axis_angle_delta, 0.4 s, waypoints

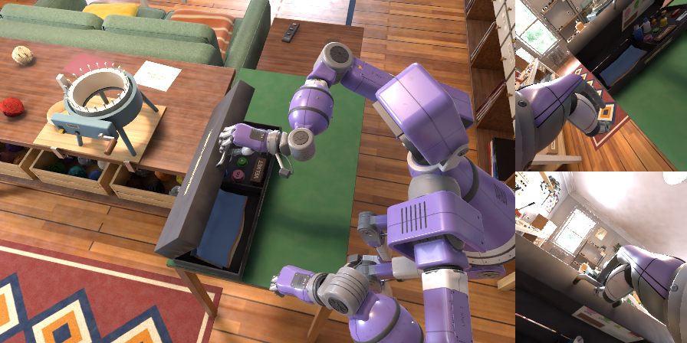R 650 26 262, 70 -5 -72, 71 -5 70, 2, tips 16 37 124, 21 53 125, 5 54 125, -12 56 121. L 410 354 182, 1 0 -100, -96 27 -1, 28, tips 15 -26 124, 21 -69 125, 4 -68 125, -13 -69 121. Base. Camera 415 606 1096, 13 -53 -84, -98 -18 -4

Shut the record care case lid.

right position: -3.7 0.3 -2.1; rotation: -0.04 -1.00 0.02 1.5; gripper: 0.0; thumb: 0.4 1.8 -0.7; index: -0.1 -0.9 -0.4; middle: 0.0 -0.4 -0.2; ring: 0.0 -0.2 -0.1
left position: 0.0 0.0 0.0; gripper: 2.8; thumb: 0.0 0.0 0.0; middle: 0.0 0.0 0.0
base: 0.0 0.0 0.0
